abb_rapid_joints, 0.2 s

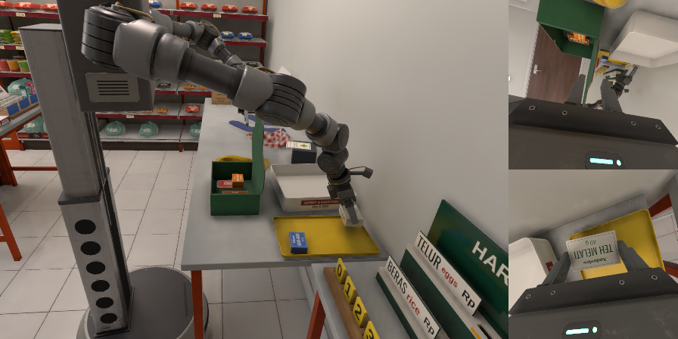R joints 75 18 -117 48 -40 -11 -39, 720 -296 68, 42 -11 -90, -27 -96 0, 84. L joints 84 45 -122 92 -9 40 52, 499 168 215, -13 -86 -49, 99 -15 0, 30. Torso joints 898. Base. Camera 181 -997 635, 25 85 -47, 97 -25 5
T_ROB_R: MoveAbsJ [74.6,17.9,-116.7,47.8,-40.4,-11.5,-38.9], vmax, fine, tool0;
T_ROB_R: g_MoveTo 83.7;
T_ROB_L: MoveAbsJ [83.5,45.3,-122.4,91.7,-9.4,40.3,51.8], vmax, fine, tool0;
T_ROB_L: g_MoveTo 29.7;
Set_torso [897.6];
Set_base [0.0,0.0,0.0];

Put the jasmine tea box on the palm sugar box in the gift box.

T_ROB_R: MoveAbsJ [78.0,24.4,-120.6,63.2,-38.8,-14.8,-39.6], vmax, fine, tool0;
T_ROB_R: g_MoveTo 80.7;
T_ROB_L: MoveAbsJ [83.7,45.3,-122.4,92.1,-9.5,39.9,51.8], vmax, fine, tool0;
